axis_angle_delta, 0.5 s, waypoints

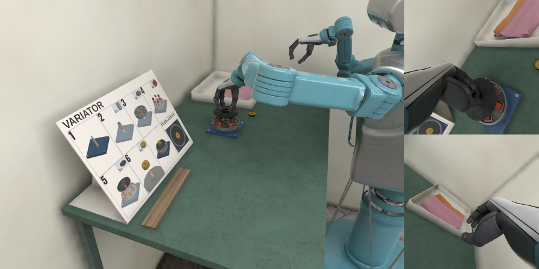R 533 -170 205, 34 5 -94, 93 15 35, 24, tips 15 27 124, 21 66 125, 4 66 125. L 589 268 93, -1 3 -100, -100 1 1, 23, tips 14 -26 124, 22 -64 125, 4 -64 125. Base. Camera -22 1084 565, 58 -64 -50, -74 -67 0

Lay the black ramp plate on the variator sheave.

right position: 0.0 0.0 -0.1; rotation: -0.18 0.92 -0.34 0.1; thumb: 0.0 0.0 0.0; middle: 0.0 -0.1 0.0
left position: 0.0 0.0 -1.3; rotation: 0.21 0.96 0.18 0.1; gripper: 0.8; thumb: 0.1 -1.6 -0.4; index: -0.1 0.7 -0.2; middle: 0.0 0.7 -0.3
base: 0.0 0.0 0.0
